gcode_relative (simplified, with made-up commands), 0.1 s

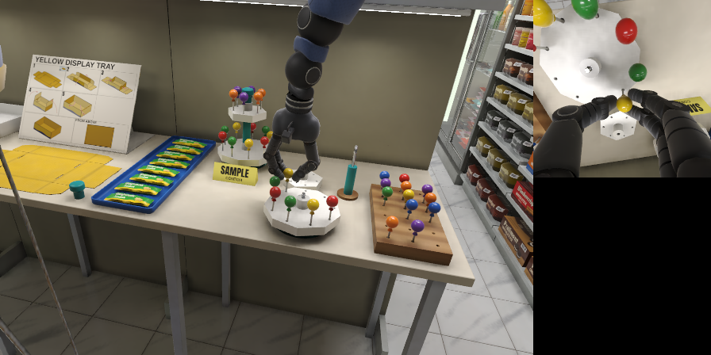R 375 -658 70, 16 -1 -99, 56 83 8, 15, tips 0 -19 176, 15 18 178, -15 19 178. Base. Camera -384 -432 464, 87 -19 -46, -19 -98 5

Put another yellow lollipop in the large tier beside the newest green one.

G91 G1 X0.0 Y0.0 Z0.0 A0.0 B0.0 C0.0 S0.5
